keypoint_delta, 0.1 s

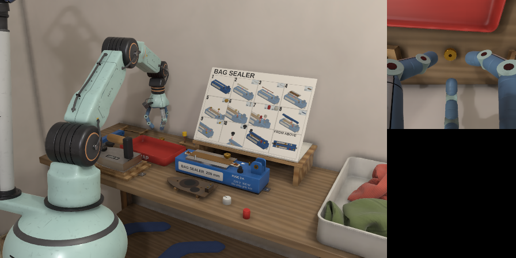R -157 583 1605, -1 100 -1, -48 1 88, 42, tips 0 -29 147, 25 15 147, -25 15 146. Base. Camera 665, 0 35 94, 100 1 0

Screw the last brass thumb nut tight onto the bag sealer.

R500504500503500499498500506t500499499i500501500m500500500
